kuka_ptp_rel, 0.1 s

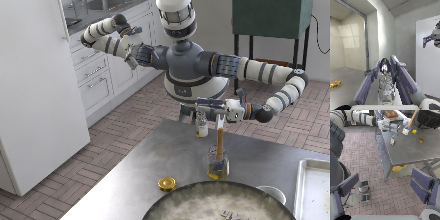R joints 151 64 105 134 133 64 3, 250 -70 189, 23 70 -68, 97 -22 10, 120. L joints 140 98 54 114 18 -45 67, 411 264 129, 50 -83 23, -85 -52 -3, 27. Torso joints 388. Camera 1453 791 778, -73 -48 -49, -50 86 -9

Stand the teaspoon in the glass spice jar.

L: PTP_REL {A1 0.02, A2 -0.05, A3 -0.09, A4 0.05, A5 0.13, A6 0.06, A7 -0.17}
L: GRIP(24.7)
